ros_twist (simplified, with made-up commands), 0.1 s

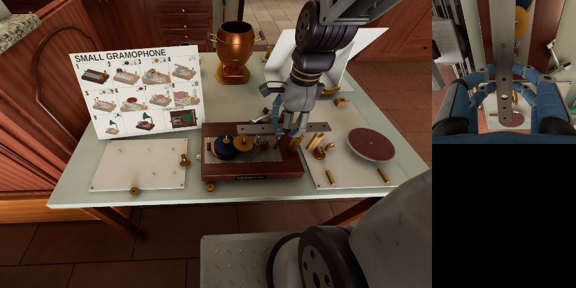R 651 -17 176, -1 -1 -100, 100 -1 -1, 25, tips 19 -21 145, 18 21 146, -18 21 146, -18 -21 146. Base. Head -3 53. Camera 310 187 554, 61 -3 -79, -4 -100 0

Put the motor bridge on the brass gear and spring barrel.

twist: {linear: {x: 0.054, y: 0.204, z: -0.021}, angular: {x: 0.00, y: 0.00, z: 0.00}}
gripper: {position: 0.011}
thumb: {thumb_x: 0.000, thumb_y: 0.000, thumb_z: 0.000}
index: {index_x: 0.000, index_y: 0.000, index_z: 0.000}
middle: {middle_x: 0.000, middle_y: 0.000, middle_z: 0.000}
ring: {ring_x: 0.000, ring_y: 0.000, ring_z: 0.000}
cmd_vel: {linear: {x: 0.000, y: 0.000}, angular: {z: 0.00}}
head: {pan: 0.00, tilt: 0.00}
